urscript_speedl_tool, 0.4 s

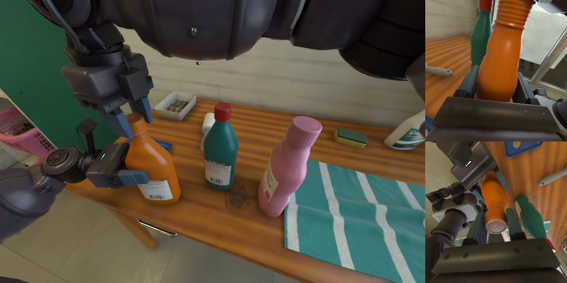R -144 164 231, 1 100 0, 41 0 91, 38. L -154 283 231, 100 0 1, 1 -1 -100, 62. Camera 427, 0 68 74, 100 0 0

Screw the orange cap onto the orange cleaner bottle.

speedl(in_tool([0.001, 0.000, 0.008, 0.00, 0.00, 0.00]), a=5) # right
rq_move(176) # right
speedl(in_tool([0.000, 0.000, 0.000, 0.00, 0.00, 0.00]), a=5) # left
rq_move(115) # left
